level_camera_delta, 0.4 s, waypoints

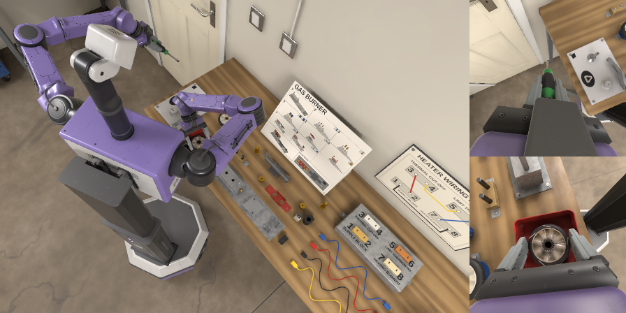R -82 1215 677, 31 82 -48, -84 -1 -55, 82. L -285 1039 1079, 54 82 20, 12 16 -98, 25. Base. Camera 1250, 6 89 45, 100 -7 0

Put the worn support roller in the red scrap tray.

R500508500500500499478 L500500500500500500484 B500500500
